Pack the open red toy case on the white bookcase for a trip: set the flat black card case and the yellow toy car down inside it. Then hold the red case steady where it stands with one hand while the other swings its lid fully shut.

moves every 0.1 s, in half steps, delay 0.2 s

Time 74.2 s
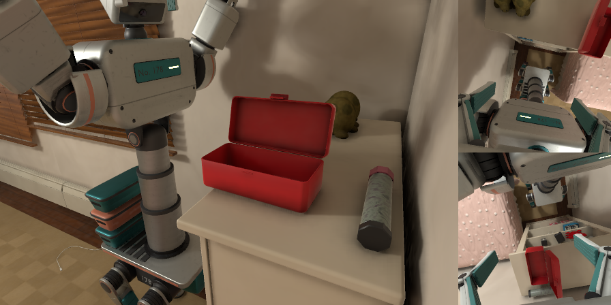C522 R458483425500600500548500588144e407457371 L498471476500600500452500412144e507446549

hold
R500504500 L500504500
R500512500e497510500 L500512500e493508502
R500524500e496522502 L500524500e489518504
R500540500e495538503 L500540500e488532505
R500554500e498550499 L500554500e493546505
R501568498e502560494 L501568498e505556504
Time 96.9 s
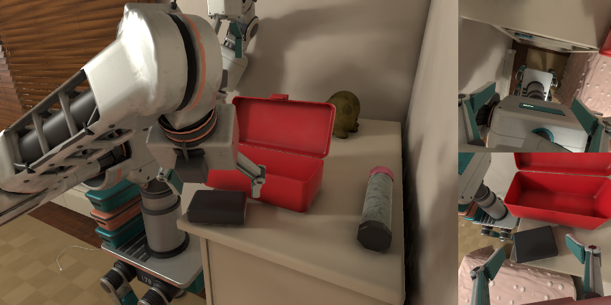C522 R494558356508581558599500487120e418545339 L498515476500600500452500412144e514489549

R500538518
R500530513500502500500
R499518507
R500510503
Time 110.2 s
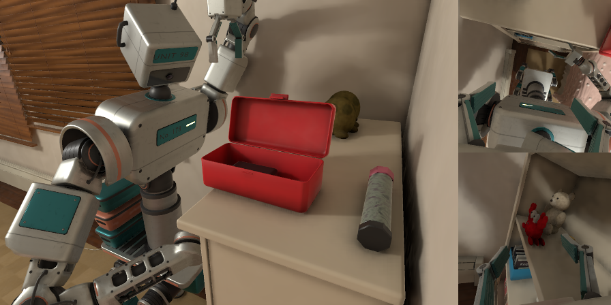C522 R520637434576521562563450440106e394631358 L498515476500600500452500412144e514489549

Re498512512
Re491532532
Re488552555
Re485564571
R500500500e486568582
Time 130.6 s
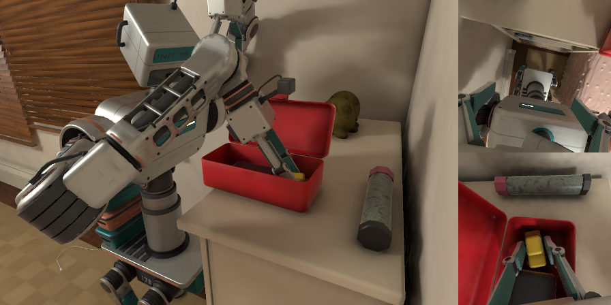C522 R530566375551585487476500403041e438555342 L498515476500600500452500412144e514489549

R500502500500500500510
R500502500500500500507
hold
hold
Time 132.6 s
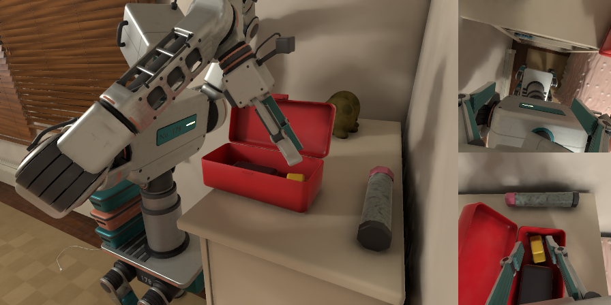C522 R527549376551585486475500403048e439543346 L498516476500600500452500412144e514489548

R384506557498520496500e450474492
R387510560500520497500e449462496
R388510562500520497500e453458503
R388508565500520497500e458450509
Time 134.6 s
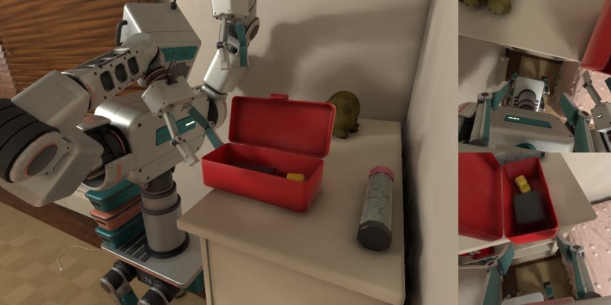C522 R485560401552579468447500415088e423530346 L505517457505600493453497412104e514490537

R535530477496500492528 L581524382455504510460
R534518479 L578524388453504518460
R527510483 L575522396455506525460
R519506490498500499500 L571524400457506529478
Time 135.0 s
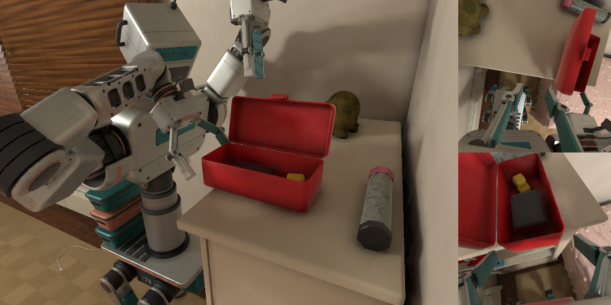C522 R490567398555576466446500416144e424535344 L518521437504596472452477415036e523498529

L565528403460506532500
L559534411462504533500
L553538422463504534500
R500500500 L547546438465504536500
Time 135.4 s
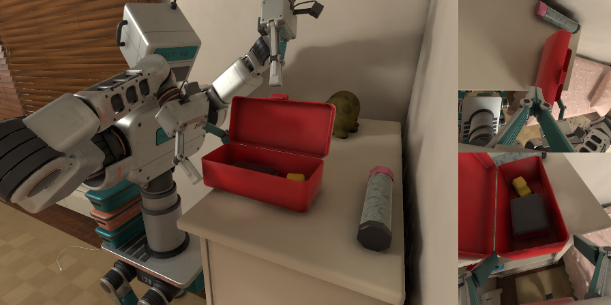C522 R493568396555576465446500416144e425537343 L529525421487587452455452425000e536511525

L543552452465502536500
L537554468467502530500
L528548482472500524500
L518532491482500516500
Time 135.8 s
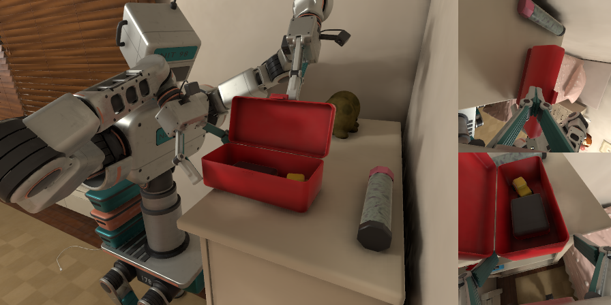C522 R493568396555575465447500415144e425537343 L536532411470571437465430437000e547528523

hold
L500498503500500500500
hold
hold
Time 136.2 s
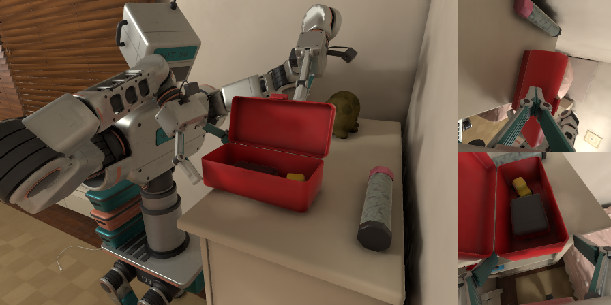C522 R493568396556575465447500415144e424537343 L538536409466564431470423443000e553538526

hold
L500500500
E502499
E516493
E542481
E576465
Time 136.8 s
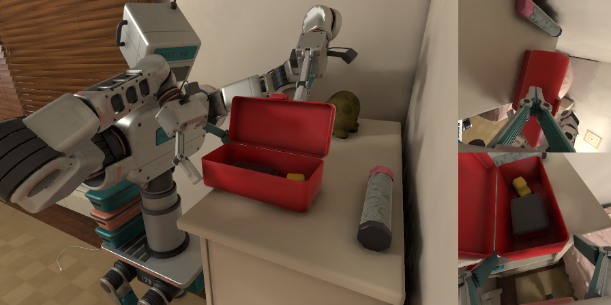C522 R493568396555575465447500415144e425537343 L539536409466564432470423443000e553538526

E608450
E632439
E646433
E648432
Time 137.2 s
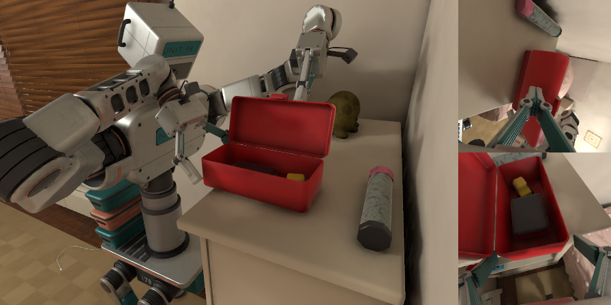C522 R493568396555575465447500415144e425537343 L539536409466564432470424443000e553538526

E637437
E615448
E583462
hold
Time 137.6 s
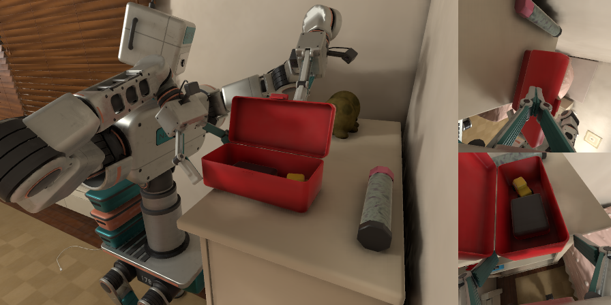C522 R493568396555575465447500415144e425537343 L539536409466564432470424443000e553538526

hold
hold
hold
hold
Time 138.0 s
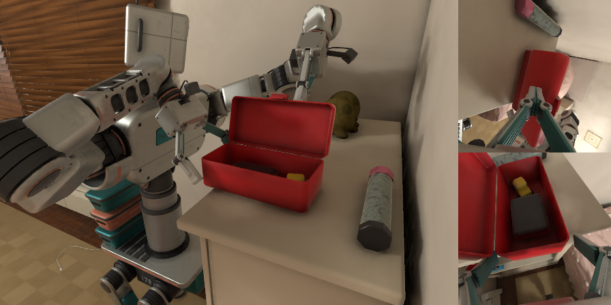C522 R493568396555575465447500416144e425537343 L539536409466564432470424443000e552538526

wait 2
E497501
E480504
E452509
E418515
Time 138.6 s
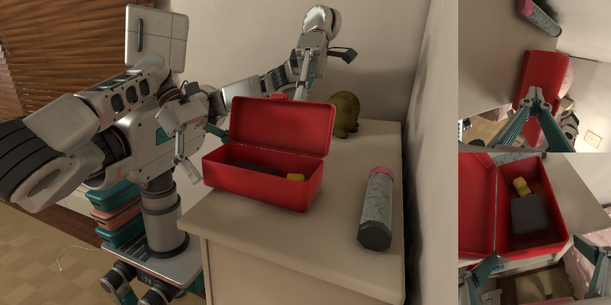C522 R493568396555575465447500416144e425537343 L539536409466564432470424443000e553538526

E387521
E364525
E352528
E353528
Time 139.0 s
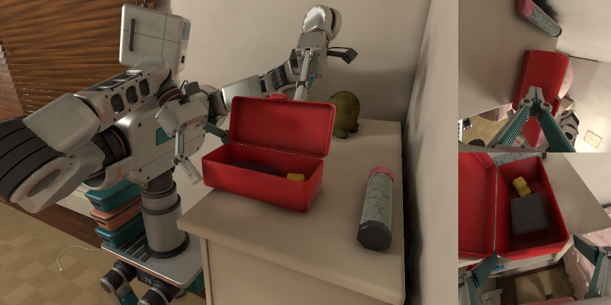C522 R493568396555575465447500416144e425537343 L539536409466564432470424443000e553538526

E366525
E391520
E424514
hold
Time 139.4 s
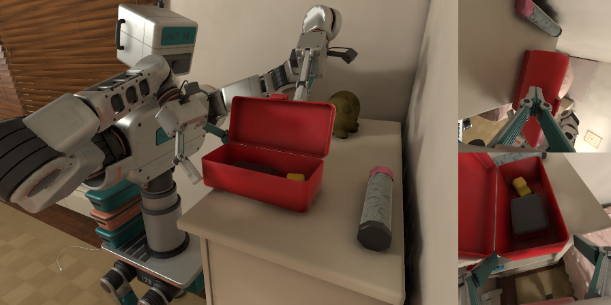C522 R493568396555575465447500415144e425537343 L539536409466564432470424443000e553538526

hold
hold
hold
hold
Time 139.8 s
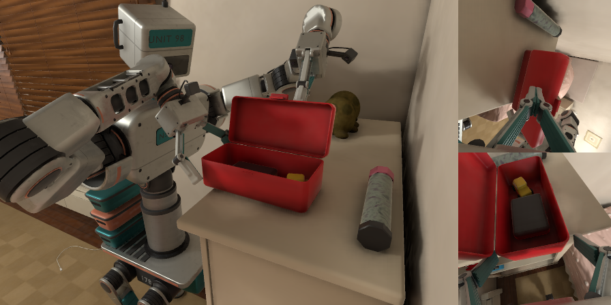C522 R493568396555575465447500415144e425537343 L539536409466564432470424443000e553538526

hold
hold
R500500500500500500463
hold
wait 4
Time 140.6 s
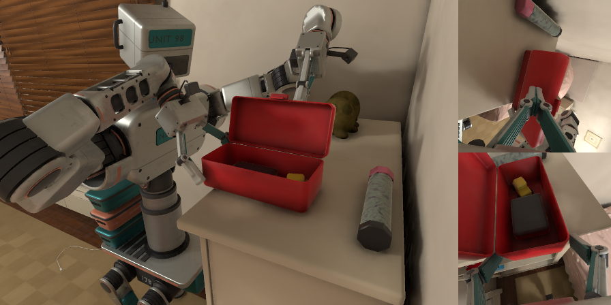C522 R493568396555575465447500415131e425537343 L539536409466564432470424443000e553538526

hold
R500500500500500500495
hold
hold
L492496485499500502500
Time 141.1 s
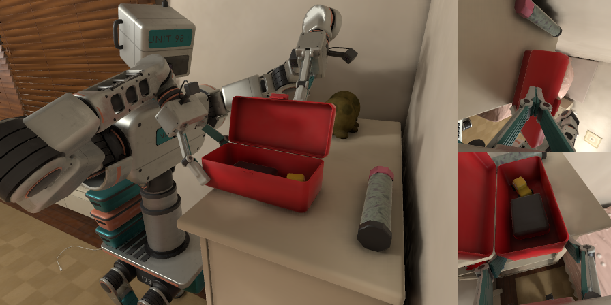C522 R493568396555575465447500415110e425537343 L539536409466564432470424443000e553538526

L483492467497500503500
L471484447496500505500
L463476435495500503500
L455476426
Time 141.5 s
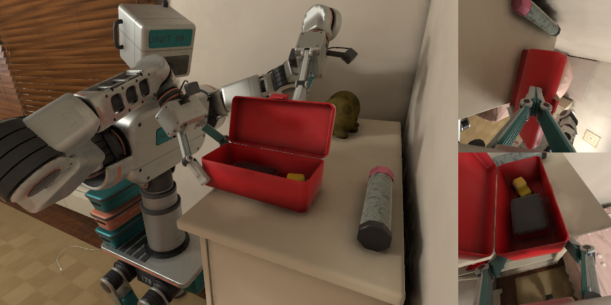C522 R493568396555575465447500416110e424537343 L537536406465564431471423444000e552538524

L450482422
L449496418
L449508418
L450524419
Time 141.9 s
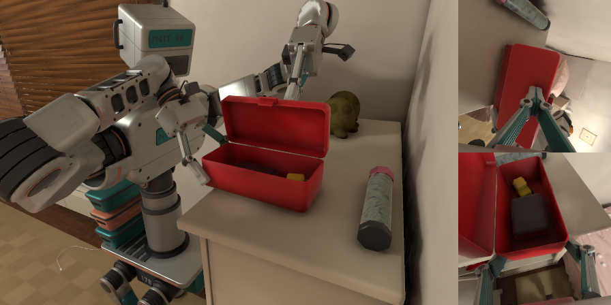C522 R493568396555575465446500416110e425537343 L530532395464562430471422445000e546535514

L452534423
L458546431
L465552442
L473552457
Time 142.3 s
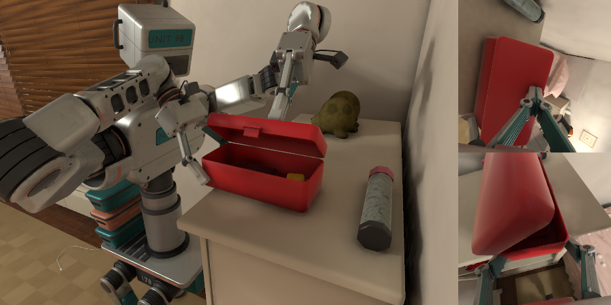C522 R493568396556575465447500416110e425537343 L522536382464562430471422445000e539535502

L480546471
L489538483
L496532492
L498532499
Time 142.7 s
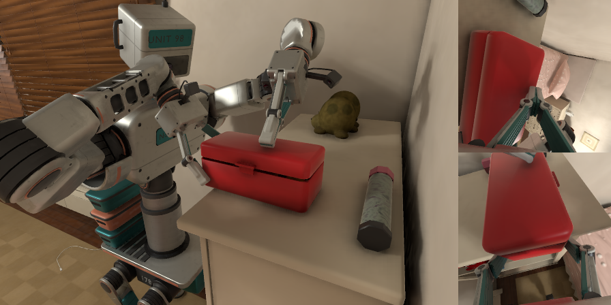C522 R493568396556575465447500415110e424537343 L517544375464562430471421445000e537539497

L498538499
L500534500
L501530498
L501512498
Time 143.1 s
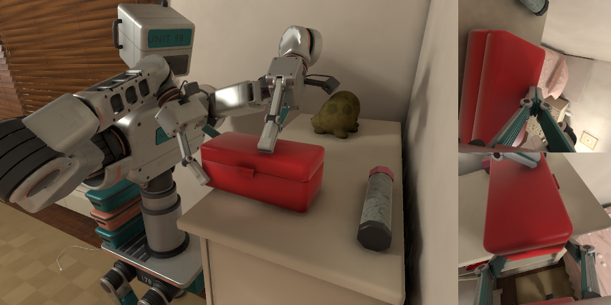C522 R493568396556575465446500416110e424537343 L517546374464560428472420447000e538542497

L501490498
L501458498
L501430498
L497430500
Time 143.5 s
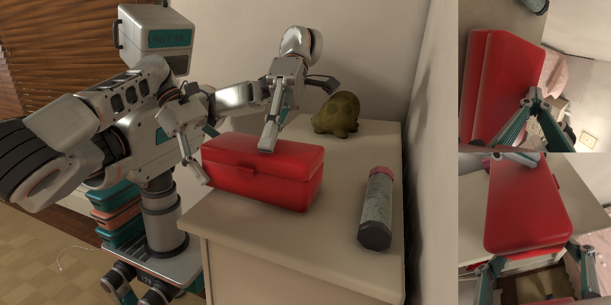C522 R493568396556575465446500416110e425537343 L517546374464561429472421446000e538542497

hold
hold
hold
hold
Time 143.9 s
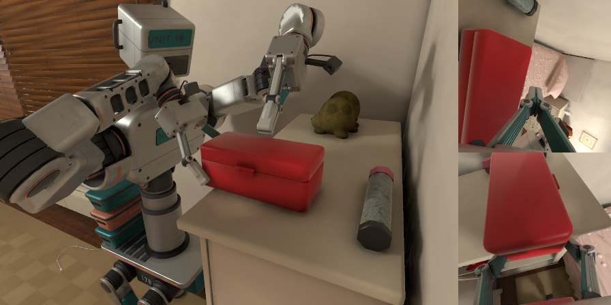C522 R493568396556575465447500415110e425537343 L517536374464562430471421445000e533535495

hold
R500498500500500500534 L502480510500500500540
R497498503 L506460521500500500540
R484490510500500503500 L507446532500500500540
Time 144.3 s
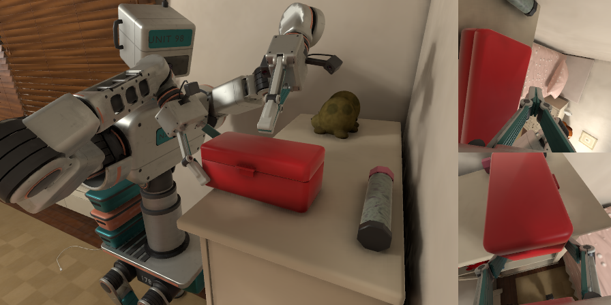C522 R493568396556575465447500415110e424537343 L517536374464562430471421445000e532534494

R466480519503500505500 L505444541500500500540
R449458520504500508500 L503450547502500501540
R438438518505500509500 L502454551502500501525
R435416509505500509500 L499460551
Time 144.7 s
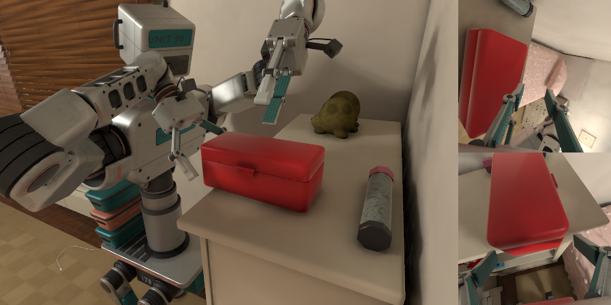C522 R490566398554577466447500415144e424535344 L518528379464562430471421445049e532530497

R439404498506500508500 L499464548500500500500
R448404488505500507500 L498472543
R460416482 L500478537
R475442487 L499486526
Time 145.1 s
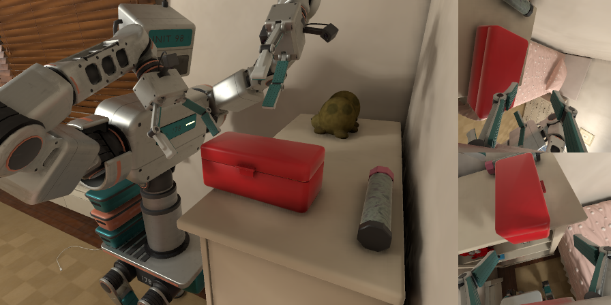C522 R480552399551580468447500415144e418528346 L518521387464562430472421445070e535527503

hold
R495490496
hold
hold
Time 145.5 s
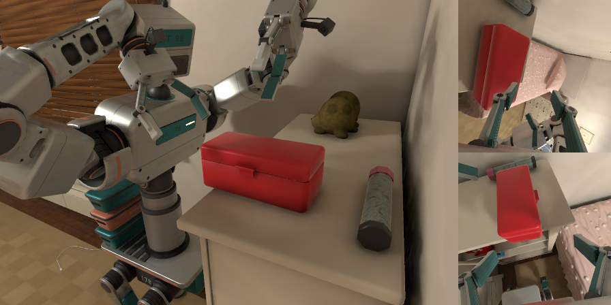C522 R475543397550581469447500415144e410524347 L518519391464562430472421445070e537525507

hold
hold
hold
hold
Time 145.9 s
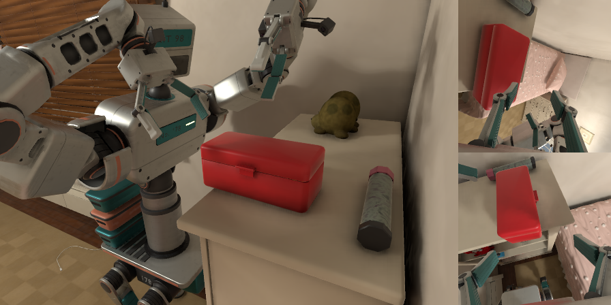C522 R475543397550581469447500415144e410523347 L518519391464562430472421445070e537525507

hold
hold
hold
hold
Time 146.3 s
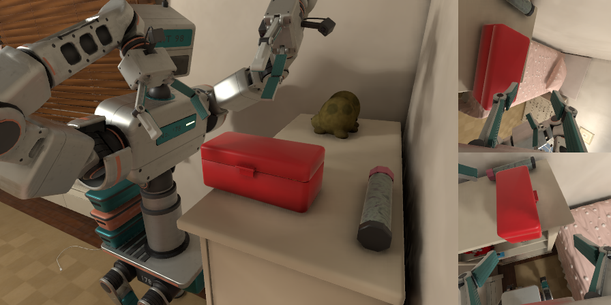C522 R475543397550581469447500415144e410523347 L518519391464562430472421445070e537525507

done
